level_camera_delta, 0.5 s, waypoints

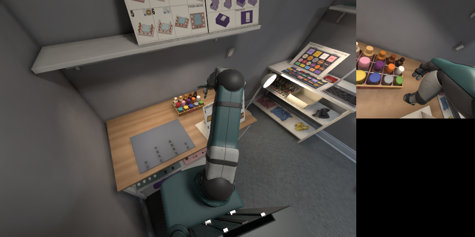R 221 637 761, 0 100 0, 15 0 99, 51, tips 15 14 125, 24 79 126, 7 81 126. Base. Head -16 51. Camera 859, 0 78 62, 100 0 0

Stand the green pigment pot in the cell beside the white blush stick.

done
